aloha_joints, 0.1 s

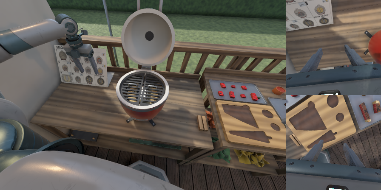R joints 95 76 -96 102 -89 88 50, 526 -529 258, 0 0 -100, -41 -91 0, 73. L joints 86 76 -84 103 90 -91 38, 526 521 261, 0 -1 -100, 20 -98 1, 82. Torso joints 725. Base. Head 20 52. Camera 125 26 723, 58 21 -79, 34 -94 0
[1.492, 1.320, -1.470, 1.792, 1.563, -1.595, 0.669, 0.64, 1.655, 1.324, -1.680, 1.779, -1.558, 1.538, 0.880, 0.57, 0.725, 0.000, 0.000, 0.000, 0.347, 0.907]

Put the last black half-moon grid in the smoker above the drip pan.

[1.484, 1.328, -1.472, 1.782, 1.554, -1.586, 0.651, 0.64, 1.655, 1.324, -1.680, 1.779, -1.558, 1.538, 0.880, 0.57, 0.725, 0.000, 0.000, 0.000, 0.345, 0.907]
